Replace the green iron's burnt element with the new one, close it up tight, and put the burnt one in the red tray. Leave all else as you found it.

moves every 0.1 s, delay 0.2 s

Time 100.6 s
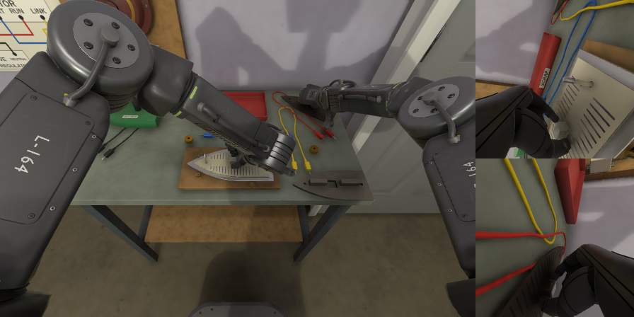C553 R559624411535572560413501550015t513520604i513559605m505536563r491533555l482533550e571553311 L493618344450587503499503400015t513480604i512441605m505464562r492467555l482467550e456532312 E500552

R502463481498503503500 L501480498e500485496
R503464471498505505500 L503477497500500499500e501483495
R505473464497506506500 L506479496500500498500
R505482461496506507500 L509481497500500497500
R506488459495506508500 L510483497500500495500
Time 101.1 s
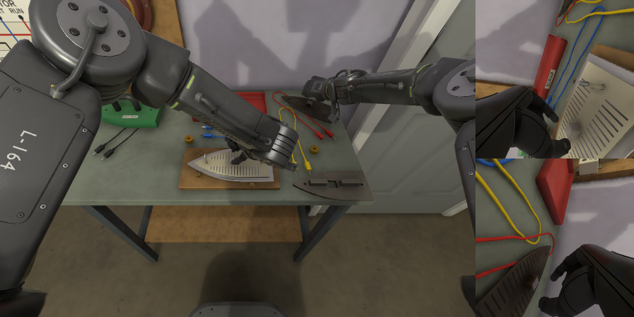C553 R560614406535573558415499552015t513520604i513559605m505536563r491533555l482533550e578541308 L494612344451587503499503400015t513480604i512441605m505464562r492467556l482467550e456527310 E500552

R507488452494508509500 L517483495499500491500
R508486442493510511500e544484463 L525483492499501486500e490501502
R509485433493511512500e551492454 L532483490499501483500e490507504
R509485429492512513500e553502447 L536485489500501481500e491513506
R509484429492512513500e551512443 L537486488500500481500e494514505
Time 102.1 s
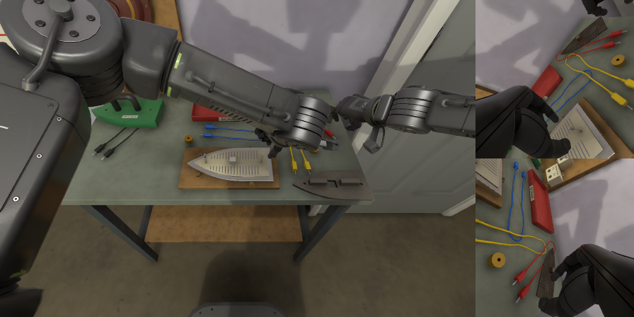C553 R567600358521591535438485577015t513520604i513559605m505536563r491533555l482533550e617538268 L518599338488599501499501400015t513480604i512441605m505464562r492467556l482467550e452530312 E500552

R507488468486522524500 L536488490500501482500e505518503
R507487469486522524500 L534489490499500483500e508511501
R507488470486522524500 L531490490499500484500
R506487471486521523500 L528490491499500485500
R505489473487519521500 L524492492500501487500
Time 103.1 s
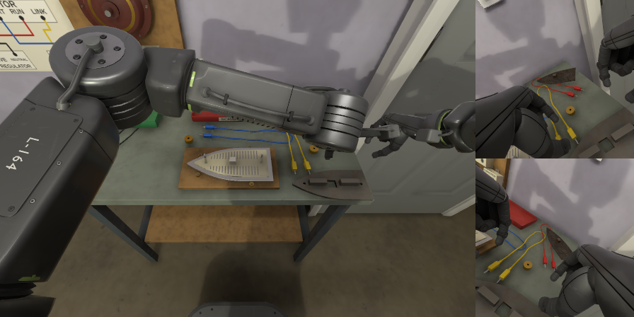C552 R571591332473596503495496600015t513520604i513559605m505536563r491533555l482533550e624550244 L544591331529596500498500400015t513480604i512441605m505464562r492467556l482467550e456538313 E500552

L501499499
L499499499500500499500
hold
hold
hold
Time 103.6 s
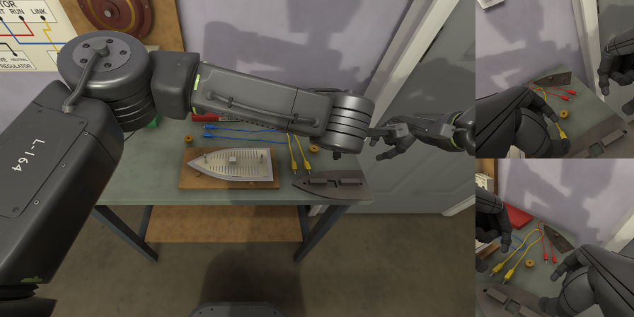C553 R571590330466594500502500600015t513520604i513559605m505536563r491533555l482533550e624551241 L547590331533594499498500400015t513480604i512441605m505464562r492467556l482467550e457539313 E500552

hold
R499499500
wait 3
R499500499 L499500499
R499504499e500505501 L499504499e502503500
R499511499e500512501 L499512499e502511500
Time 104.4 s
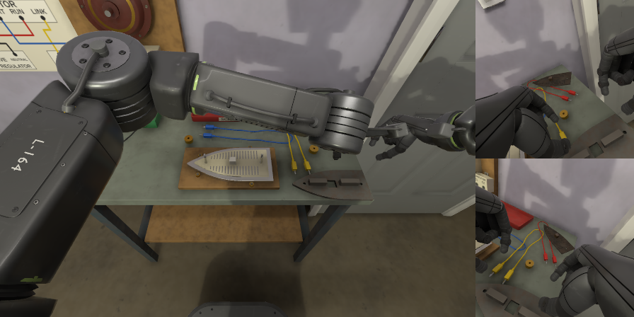C552 R571590330466594500502500600015t513520604i513559605m505536563r491533555l482533550e624551241 L547590330534594499498500400015t513480604i512441605m505464562r492467556l482467550e457539313 E500552

R499521499e500520501 L499521499e502520500
R499528499e500524501 L499528499e502527500
R499529499e500525501 L499529499e501529500
R499527499e500525501 L499526499e501527500
R499525499e500525501 L499525499e501526500
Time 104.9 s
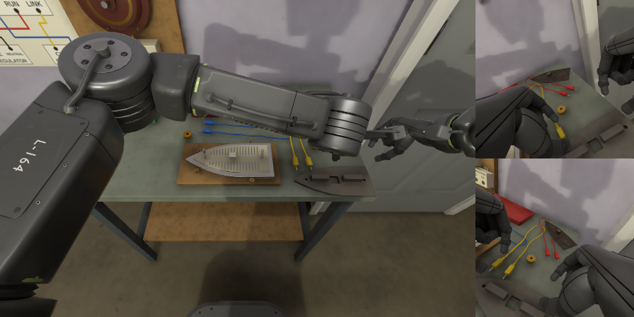C552 R571592330466594500502500600015t513520604i513559605m505536563r491533555l482533550e624551241 L547592331534594499498500400015t513480604i512441605m505464562r492467556l482467550e457540313 E500552

R499522499e500525501 L499522499e501525500
R499516499e500523501 L499517499e501521499
hold
L499502499
hold
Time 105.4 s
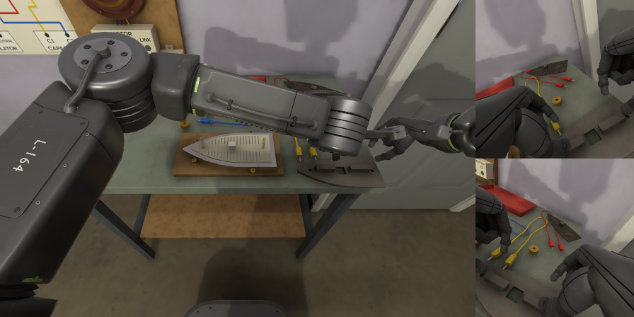C553 R571591330466594500502500600015t513520604i513559605m505536563r491533555l482533550e624550241 L547591330534594499498500400015t513480604i512441605m505464562r492467556l482467550e457538313 E500552

R499500499
hold
hold
R499509499 L499509499
R499517499 L499518499t501496499i501505499r500500499l500500499e501519502
R500523499 L499524500t500501500i500501500r500499500l500501500e501527502
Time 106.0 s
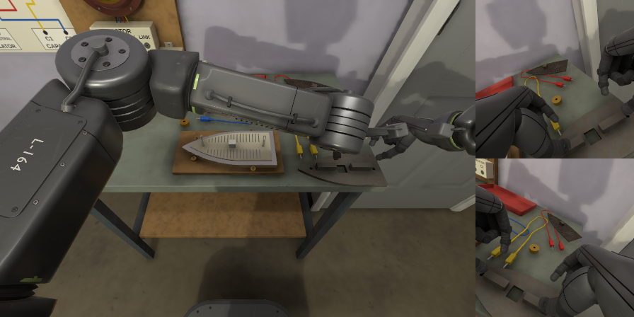C552 R571590330466594500502500600015t513520604i513559605m505536563r491533555l482533550e624551241 L547590331534594499498500400015t513480604i512441605m505464562r492467556l482467550e457539313 E500552

R500523499501499500500e500502501 L499523500500500499500t501495499i501505499r500499499l500500499e500527502
R500516499 L499516500t500502501i500498501r499500500l500501500
hold
R499502499500500500500
hold
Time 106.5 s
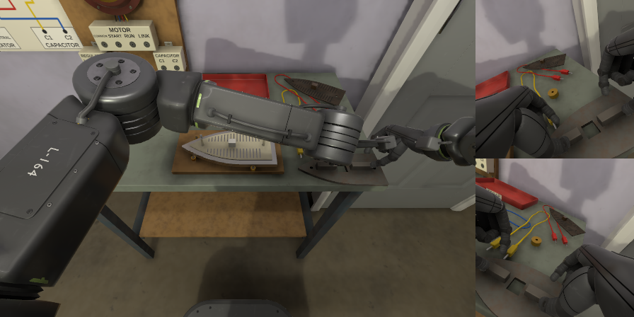C553 R571598330466594501501500600015t513520604i513559605m505536563r491533555l482533550e624552241 L547598331534594499498500400011t513477604i513444605m505464562r492466555l482467550e457546314 E500552

Ll500499500
hold
R499503499 L499503499
R499511499 L499511499
R499517499e500499502 L499517499501499500500e501519500
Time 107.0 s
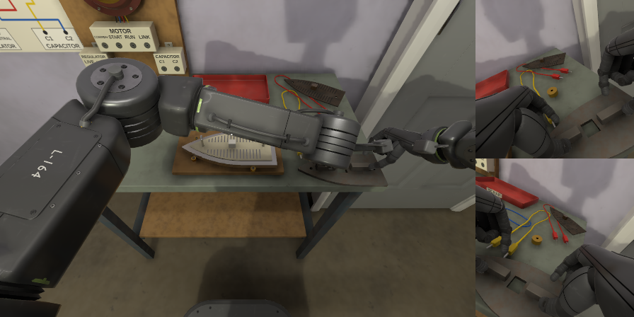C553 R571599330466594501501500600015t513520604i513559605m505536563r491533555l482533550e624552242 L547599331534594499498500400015t513480605i513441606m505464562r491467555l482467550e457547314 E500552

R499519499 L499519499e502524499
R499515499 L499515499e501521499
L498509499500500500500
hold
L499500499
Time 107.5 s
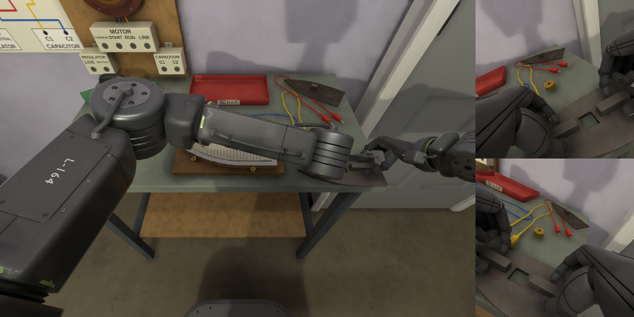C553 R571606330466594500501500600015t513520604i513559605m505536563r491533555l482533550e624552243 L547606331534594500499501400015t513480605i513441606m505464562r491467555l482467550e457555314 E500552

hold
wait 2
Rt500503500i500498500 Lt500497500i500504500
Rt500505500i500495500 Lt500495500i500507500
Lt500495500
Rt500504500i500495500 Lt500495500i500507500
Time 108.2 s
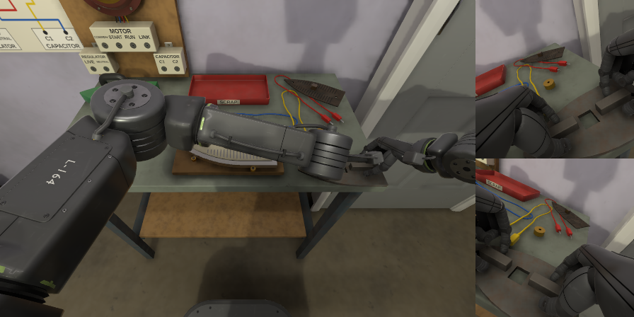C552 R571606330466594501501500600013t513521604i513558605m505536563r491533555l482533550e624552243 L547606331534594500499500400013t513479605i513443606m505464562r491467555l482467550e457555314 E500552

Rt500504500i500495500 Lt500496500i501507500
Rt500504500i500495500 Lt500496500i501507500
Rt500504500i501495500 Lt499495500i500502499
Rt500502500i500499500 Lt500494498i501510497
Rt501510497i502489496m500500499 Lt502483493i504521491m500500498r501499498l501500498
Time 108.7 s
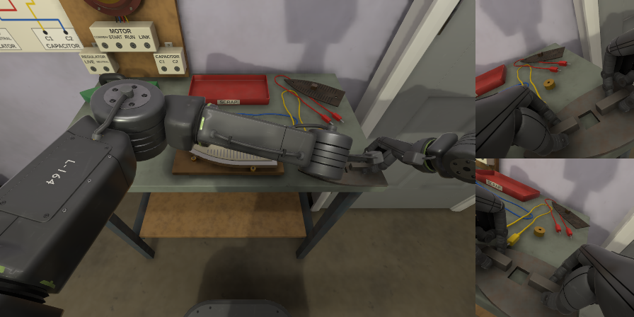C553 R571606330466594501501500600004t513527605i513551606m505536563r491533555l482533550e624552243 L547606331534594500499500400004t513474605i513450607m505464562r491467555l482467550e457555314 E500552

Rt502520492i504478490m500500497r500500498l500500498 Lt503474487i506530484m500500497r501500497
R498498499t503528486i506471484l501500498 L499498499t504472487i507531483
R498491499i506473486m500500497r500500497 L499491499t503471486m500500497r500500498l500500498
R497482500i506472486m500500497l501501498 L497482499r500500498
R491471501i506472485r500500498 L490471500m500500497r500500498l500500498
R481465503m500500497r500500498l500500498 L480465502r500500498l501499498e482479504
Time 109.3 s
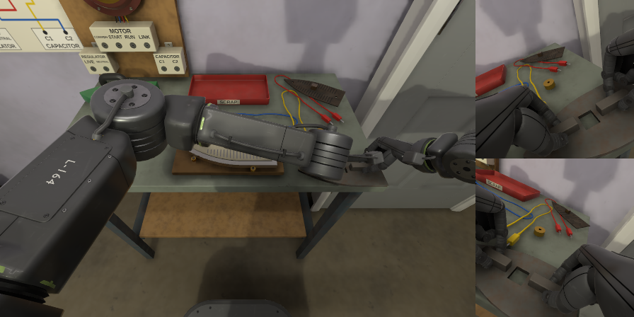C553 R571606330466594500501500600001t513529604i513549605m505536560r491533553l482533548e624552242 L547606331534594500499500400002t513473604i513452606m505464559r492466552l482467548e456555314 E500552

R465465506 L464466506e468465503
R451470509m500500497r500500498l500500498e493479541 L451471509t503472487m500500498r500500498l500500498e455453501
R441475511 L441476511e448447496
R437477512t504527487m500500498r500501498l500501498 L437477512e443455492
R436479511500500500500 L435479512m500499498r499499499l500499499e440469488
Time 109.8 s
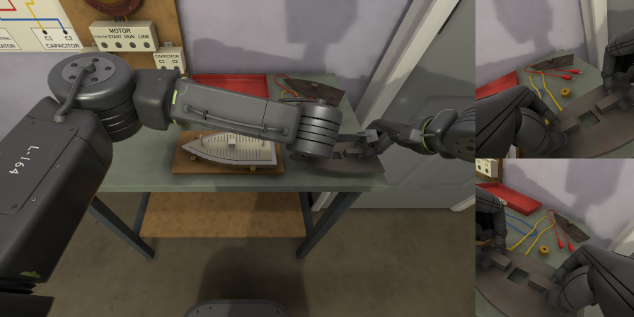C553 R559592333466594500501500600001t513529604i513549605m506537555r492533550l482533545e622545254 L535593333534594500499501400002t513472604i513452606m506463555r492466549l482466545e442539315 E500552

R437479511 L436480512e438481485
R437479511m500501499r500501499l500501499 L436480512
R437479512 L436479511
R437479512 L436479511r500499499l500499499
R438480511 L437480511500499500500
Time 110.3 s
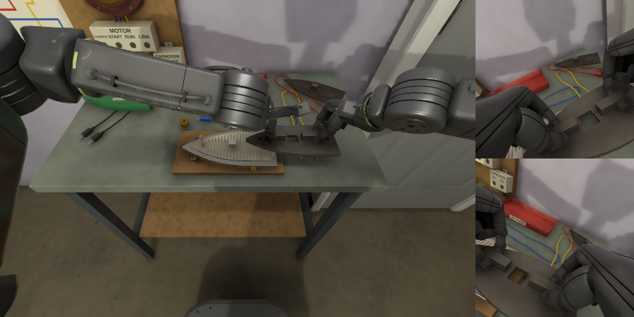C553 R536586338466594500501500600001t513529604i513549605m506537554r492534548l482534543e614535273 L512586338535594500499500400002t513472604i513452606m506462553r491466548l482466543e422531310 E500552

R440484511m500500499r500501499e453481543 L440485511
R446490510e455486537 L445492510
R461505507e465497528 L460506507
R477518503e479507519 L476519503
R491524500e491512511 L491524500
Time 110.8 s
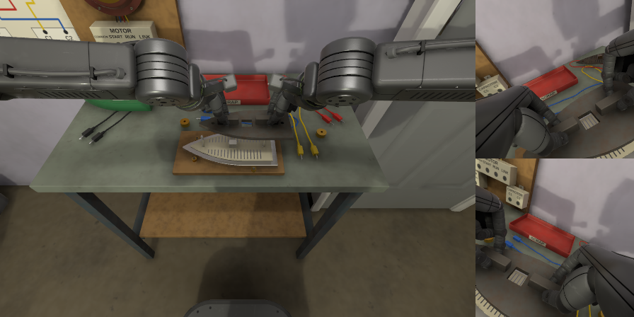C553 R511579343466594500501501600002t513529604i513549605m506538553r492536547l482535543e596527293 L487579343535594500500500400002t513472604i513452606m506462553r491465547l482465543e399531299 E500552

R499521500e495512507 L498521499
R501512499e499508503 L500513499
R501505498500499500500e500504501
Re500500500
L500499498
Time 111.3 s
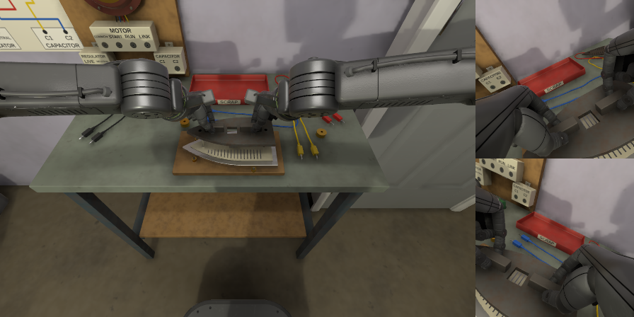C553 R505587344466594500501500600002t513529604i513549605m506537553r492536547l482535543e591530298 L481587345535594500500500400002t513472604i513452606m506462553r491465547l482465543e394536296 E500552

R501498499
hold
hold
L500498499
R501498499 L501498499
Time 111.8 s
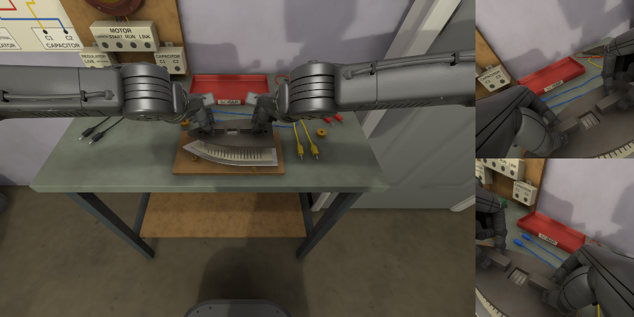C553 R505588344466594500500501600002t513529604i513549605m506537553r492536547l482535543e591530298 L481588344535594500500500400002t513472604i513452606m506462553r491465547l482465543e394536296 E500552

R502498499
hold
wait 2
R500499498502501500500 L499499499502501500500
R500500498504502500500 L499501499503502500500
R500501497 L499502499
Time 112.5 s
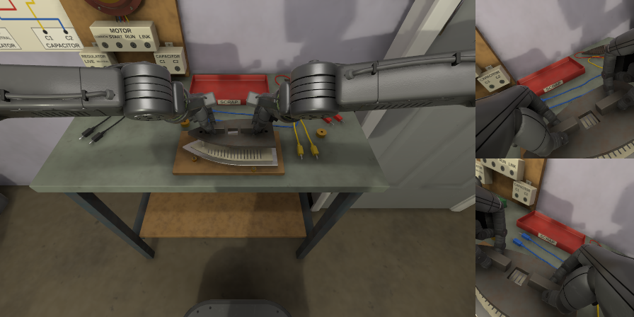C553 R505588344466594500500501600002t513529604i513549605m506537553r492536547l482535543e591530298 L481588345535594500500500400002t513472604i513452606m506462553r491465547l482465543e394536297 E500552

R500503498503501499500 L500503499502501500500
R501504498 L500504499
R501504499 L500505498
R501504498 L500505498
R500504498 L500505498
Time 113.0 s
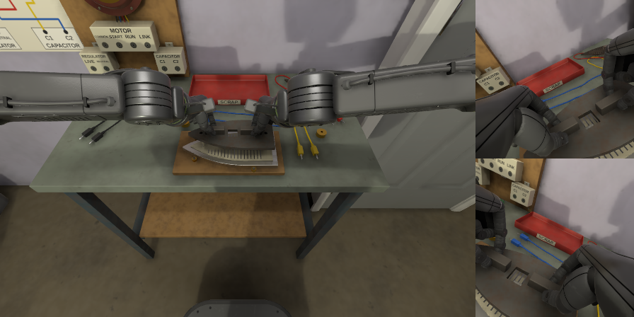C553 R505589344467594504502497600002t513529604i513549605m506537552r492536547l482535543e591531299 L481589345534594502498503400002t513472604i513452606m506462553r491465547l482465543e394537297 E500552

L499502499501500500500
R500500499
hold
R501498499
hold
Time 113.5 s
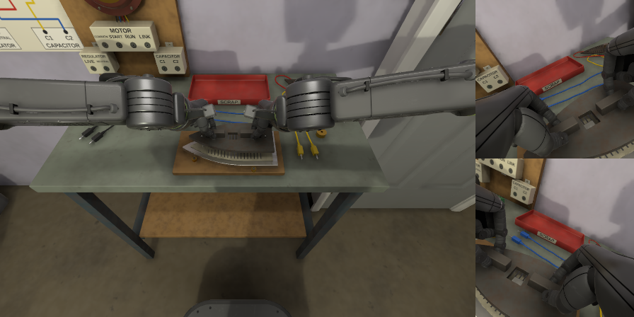C553 R505592344467594504502496600002t513529604i513549605m506537552r492536547l482535543e591533299 L481592345535594503498504400002t513472604i513452606m506462553r491465547l482465543e394539297 E500552

hold
R501503499 L500503499
R501507499 L500508498
R501512499 L500513498
R501514498 L500515499
R501514498 L500514499500500499500
R501511498 L500512499
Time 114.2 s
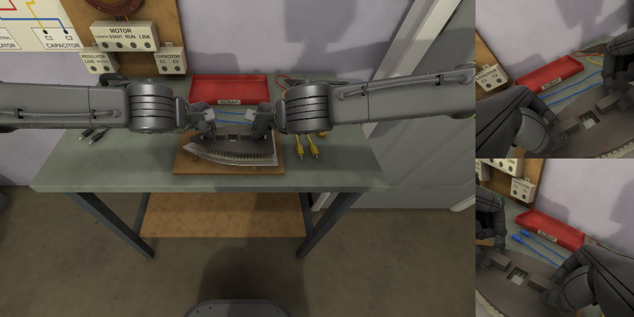C553 R505595344467594504502497600002t513529604i513549605m506537552r492536547l482535543e590535300 L481595345535594503498504400002t513472604i513452606m506462553r491465547l482465543e394541297 E500552

R501507499 L500507498
hold
hold
hold
hold
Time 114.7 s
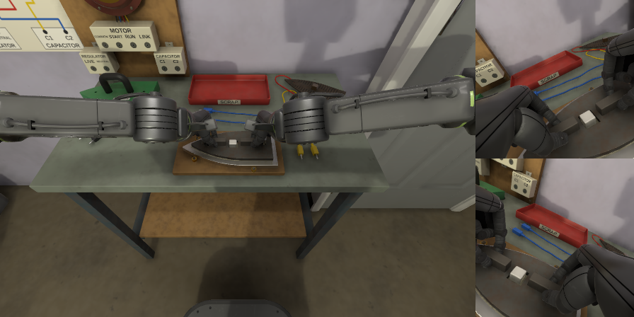C553 R505599344467594504502496600002t513529604i513549605m506537552r492536547l482535543e590538300 L481599345535594503498504400002t513472604i513452606m506462553r491465547l482465543e394544298 E500552

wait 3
R500500499t503521492i504478490 L500500499t502478491i505523489r500499500
Rt501507498i501492498 Lt500492498i501508498
Rt500499500i500501500 Lt500501500i500499500r500501500
Rt500499500 Lt500501500i500499500r500501500
Rt500498500i500501500 Lt500502500i500499500
R500499499t500498500i500502500 Lt500502500i500498500
Rt500496500i499504500m500500502r500499501l500500501 Lt500505500i499493499m500500501r500500501l500501501
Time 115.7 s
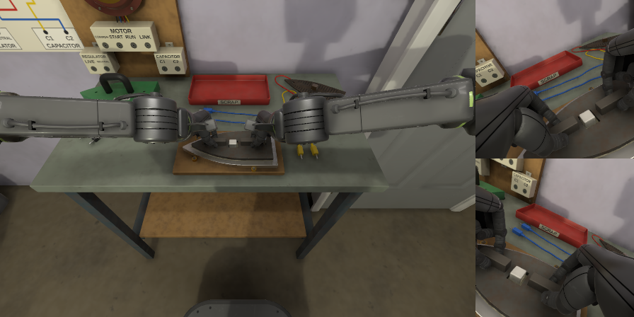C553 R505599345467594504502496600005t513527604i513552606m506537552r492536547l482535543e590538301 L481599345535594503498504400006t513475604i513450606m506462553r492465547l482465543e394544298 E500552

Rt500495500r500498503l500500502 L500499499t499506500m500501504r500501503
Rt500497500m500500504r500499505l500499503 Li499496499m500501503l500502504
Rt500499500m500498505r500499504l501498505 Li500499500m500501506r500501506l500501503
Rm500499506l500499503 Lt499502500l501501505
Rr500500502 Lm500499503
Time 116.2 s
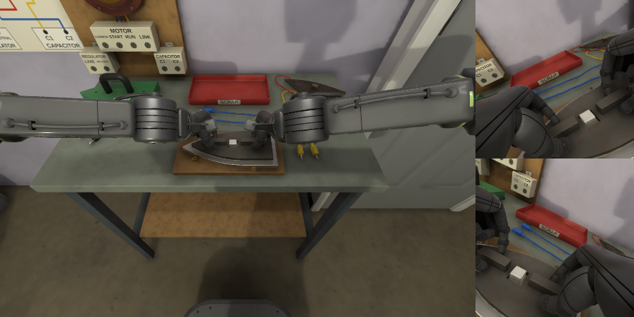C553 R505599344467594504502496600011t513522604i512556606m506537556r492534551l482534546e590538301 L481599345535594503498504400014t513480604i512444605m506464557r492466551l481467546e394544298 E500552

Rm499501503r500500502l500500501 Lt499500500i500501500m500500502r500500502l501501503
R500499499 L500499499t500497500m500500502r500500502
R500498499m500500502r500500502l500500501 L500497500t500496500r500500502l500500501
R500494499l500500501e498495500 L500490500r500499503
R501490499m500500501l501499502e500491498 L499480500
R502485498 L494468504502500500500r500499500
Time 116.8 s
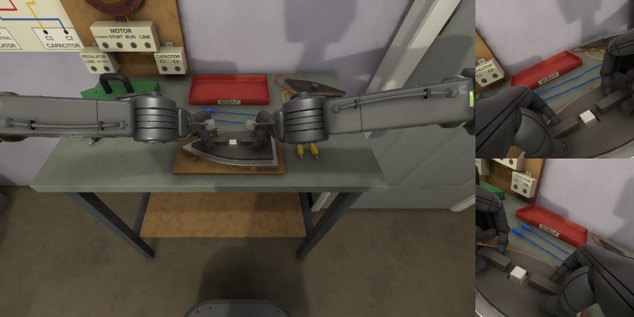C553 R505599345467594504502496600011t513523604i512556606m505536561r492534554l482533549e590538301 L481599345535594503498504400012t512479604i513444606m506464561r492467555l482467550e394544298 E500552

R504481498 L487462510504501501500r500500499
R508478497501499501500 L474466521509502502500e485487484
R513477497502497503500 L462475531513503503500e481493480
R521478496504494505500 L454484538516504503500
R527479494506491507500 L450489541517504504500
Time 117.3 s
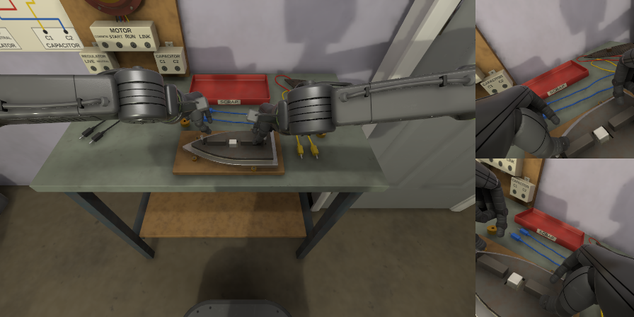C553 R506593344467594504502496600011t513523604i512556606m505536562r492534555l482532550e592533299 L477587348535594506497508400011t512477604i513444606m506464562r492466556l482467550e391538295 E500552

R533482493507489508500 L449491542518503504500
R535484492507489508500 L449491542518503504500
R537486492507489508500 L449492542518503504500e488508486
R537486492507489508500 L448492542518503504500e491506489
R535487493506489508500 L448492542518503504500
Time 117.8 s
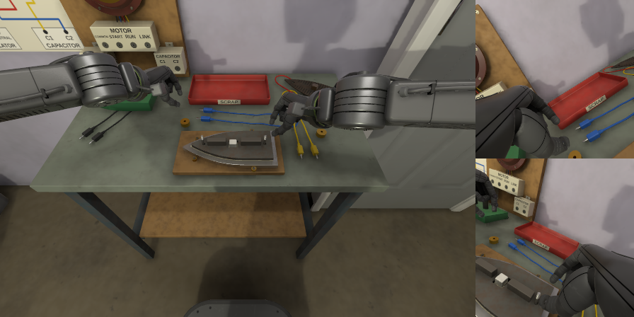C553 R517584342457590507491488599011t513523604i512556606m505536562r492534555l482532550e607535285 L457582367531591527491531405011t512477604i513444606m506464562r492466556l482467550e382540286 E500552

R534487493506490508500 L448492542518503504500
R531488494505491507500 L448492543518504504500
R529489494506492507500 L448492543518504503500
R526490495505492506500 L450493541517503503500
R524491495505493506500 L453493539516503503500
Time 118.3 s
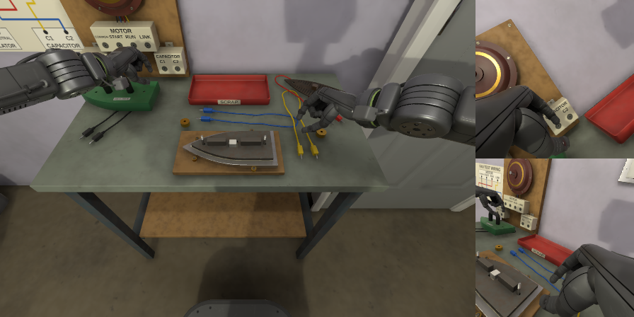C553 R532579339447584508478477595011t513523604i512556606m505536562r492534555l482532550e618540267 L436579386528583548484553417011t512477604i513444606m506464562r492466556l482467550e380543283 E500552

R521492496504493505500 L459493534515502503500
R519492496504494504500 L464493530513502503500
R516494496503495503500 L470495525511502502500
R513494496503496503500 L476495520509501501500
R509496497 L485497512
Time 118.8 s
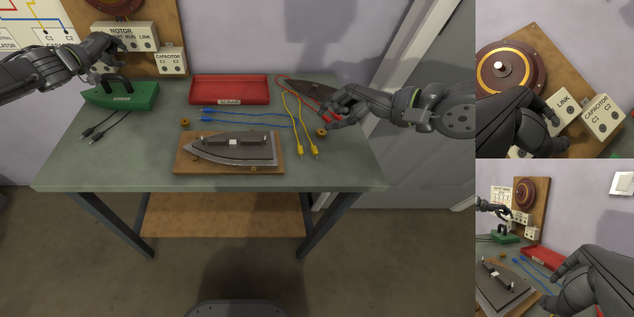C553 R542575338439579507470468590011t513523604i512556606m505536562r492534555l482532550e623545254 L415575403527571565477570433011t512477604i513444606m506464562r492466556l482467550e385547289 E500552

L493498505503500501500
hold
hold
L500499499
hold
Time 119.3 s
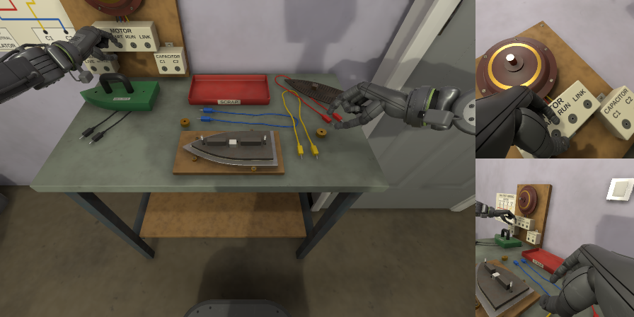C553 R545574337437577507468466589011t513523604i512556606m505536562r492534555l482532550e623546252 L410575408527567569475574437011t512477604i513444606m506464562r492466556l482467550e387548291 E500552

Lt504498500i500498500m499500502
Lt523489498i500485500m499500512r500501503l500500501
Lt539473488i500457493m497476538r498493529l500501511
Lt539458474i504446482m497432538r494457545l493482534
Lt519451464i508455479m498415514r493420528l484446531
Lt497458466i508475482m501433490r493420498l483432510
Lt490474479i506489491r499450480l489450492
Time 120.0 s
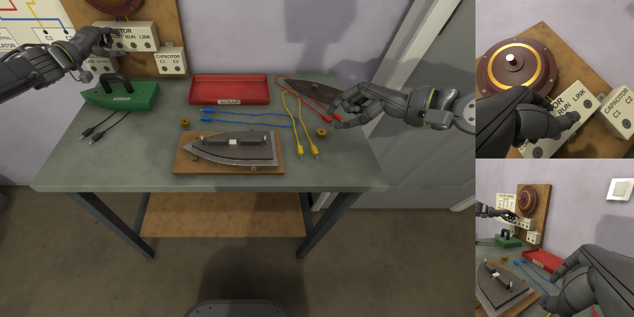C553 R545574337437577507468466589011t513523604i512556606m505536562r492534555l482532550e623546252 L410575408527567569475574437023t556447589i514398596m502424607r488447596l481462574e387548291 E500552

Lt494490491i503499498m501492494r501482486l497480490
Lt498498499i501514509m500507504r502498498l501496497
Lt502503503i499535511m500527510r502516510l502507504
Lt503504504i498543504m500543506r503539513l505522507
Lt502504504i498535496m500542497r503545504l506534503
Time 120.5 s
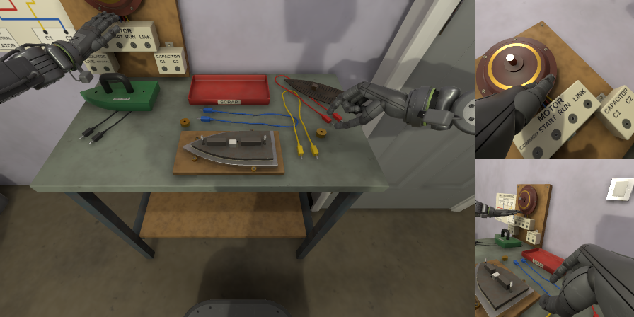C553 R545574337437577507468466589011t513523604i512556606m505536562r492534555l482532550e623546252 L410575408527567569475574437019t550414562i522386587m504378592r485380583l466402576e387548291 E500552

Lt503504502i499517495m500525494r502537495l505530497
Li500507496l503519493
Li500502498m500503498
hold
Ri500502500m500500501
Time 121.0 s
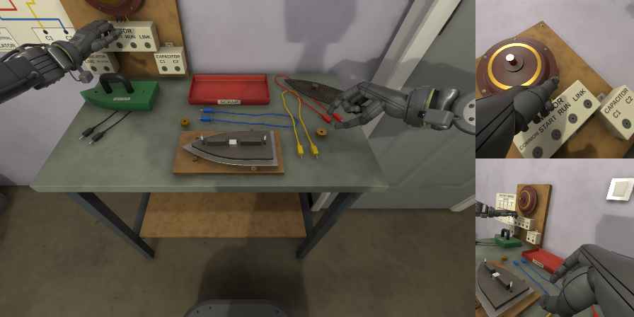C553 R545574337437577507468466589011t513523604i512556606m505536562r492534555l482532550e623546252 L410575408527567569475574437000t553419567i520432589m504428595r489433589l473441577e387548291 E500552

Rt499493502i500510501m500501510
Rt499481502i503521501m499508527
Rt500472500i506525500m498532540
Rt501474497i506523497m499549532
Ri505514497m501541516
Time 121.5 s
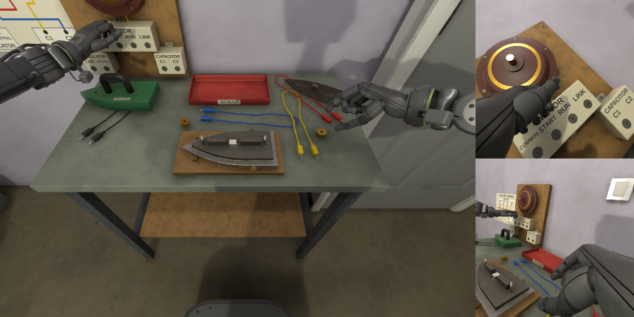C553 R545574337437577507468466589023t512516606i513566607m505537574r492534555l482532550e623546252 L410575408527567569475574437000t554420567i520432588m504429593r489434589l474442576e387548291 E500552

Rt500492498m502527502
hold
hold
hold
Rt500505501i500495500m500494500 L500507499i500505497m500506496r500505496l500504497
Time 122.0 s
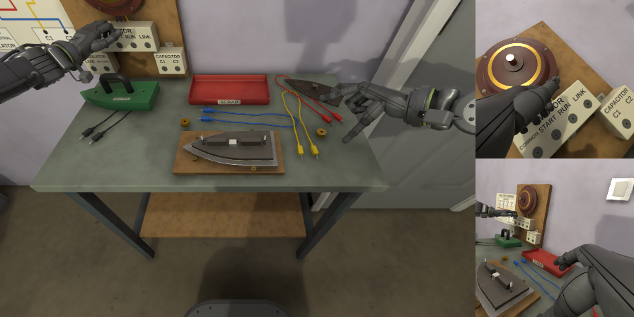C553 R545574337437577507468466589081t513490603i520587605m505588605r492534555l482532550e623546252 L410575408527567569475574437000t554420567i520432588m504429593r489434589l474442576e387548291 E500552

Rt500511501i500489500m500488500 L500516499i500505496
Rt500513501i500489500m500488500 L500527499t499499500i500505497m500506496r500505497l500504497
Rt500513500m500488500 L500533499t497498500i500504498m500505498r500504498l500503498
Rt500512500i500493499m500488500 L500537499500500499500t496498500i500505497m500505497r500505497l500503498
Rt500511500i500489500m500488500 L500537499t501500500i499502500m500503500r500503500l501502500
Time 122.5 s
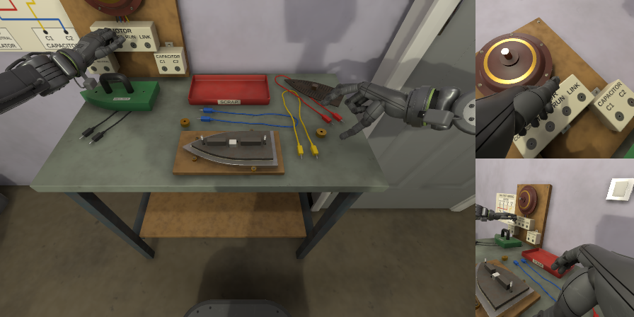C553 R545574337437577507468466589063t513501605i519576606m505578605r492534555l482532550e623546252 L410580408527567569475574437000t554420567i520438584m504435589r489439585l474446573e387551292 E500552

Rt500508500i500495500m500497500l500500499 L500535498
Rt500501500m500499500 L500531498
Rt500502500i500497500m500498500 L500526498t501501500
Rt500509499i500493500m500493499r500500499 L501520499
Rt500501500i500498500m500498500r500500501 L500512499
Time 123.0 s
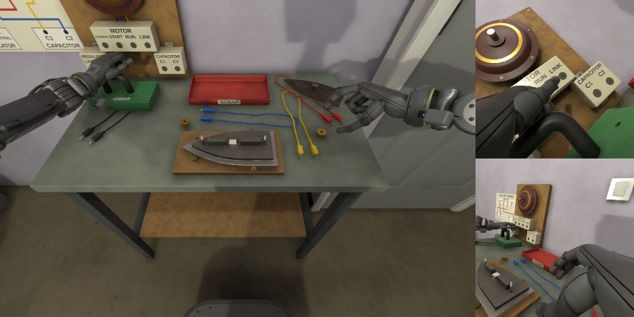C553 R545574337437577507468466589043t513512605i519568605m505568605r492534555l482532550e623546252 L410595408528567569476574437000t554419567i519440584m504439589r489443585l475449573e390561293 E500552

Rt500506499i500497499m500497499r499500500
Rt500497500i500501500m500502500r500500501l500500501
hold
Lt500500501
hold
hold
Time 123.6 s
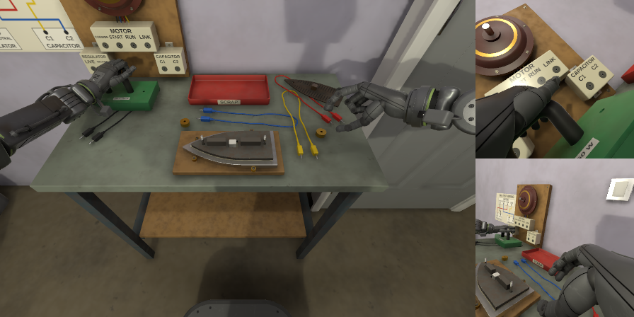C552 R545574337437577507468466589037t513515604i520564605m505565605r492534556l482532550e623546253 L410599408527567569476574437000t554420567i519440584m504439589r489443585l475449573e391564294 E500552

Lt499499500
R499499500
hold
R499499499 Lt499500500
hold
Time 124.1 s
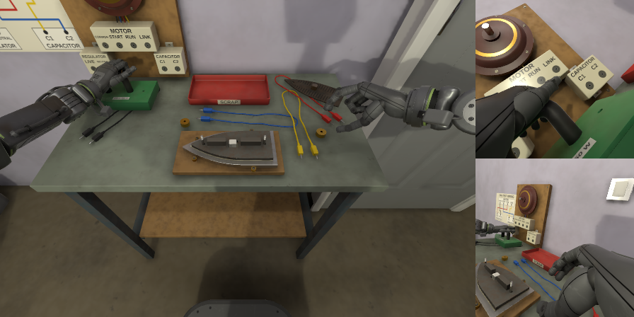C552 R545574337437577507468466589038t513515604i520564605m505565605r492534556l482532550e623546253 L410599408527567569475574437000t555420567i519440584m504439589r489443585l475449573e391564294 E500552

hold
Lt499500500
L501500499500500500500t500500499
Li500509493m501509492r501509492l500507493
Lt501500500
Li500508492m500509491r501508491l501506493
